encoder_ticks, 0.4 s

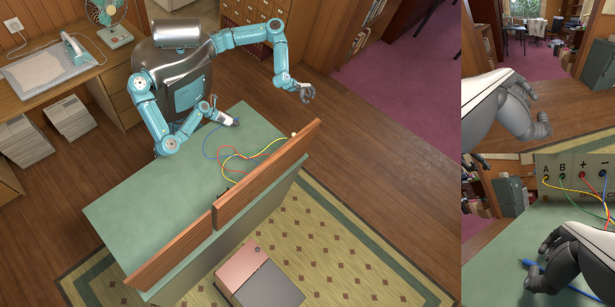R joints 69 14 -101 122 -1 -72 134, 373 134 14, -1 72 -69, 100 0 -1, 14, tips 17 26 107, 17 68 108, 6 43 74. L joints 125 58 -125 106 -139 83 -14, 625 442 160, 70 6 -71, 7 -100 -1, 14, tips 17 -26 107, 17 -68 108, 6 -43 75. Torso joints 202. Base. Camera 1045 -599 1294, -35 38 -86, 68 73 4
2829,2209,901,3433,2036,1232,3576,14,17,26,107,17,68,108,6,43,74,3468,2713,630,3252,466,2997,1883,14,17,-26,107,17,-68,108,6,-43,75,202,0,0,2048

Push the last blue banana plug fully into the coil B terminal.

2815,2188,883,3385,2011,1256,3592,15,17,26,106,17,68,108,6,43,75,3468,2713,630,3251,466,2996,1883,15,17,-26,107,17,-68,108,6,-44,74,202,0,0,2048
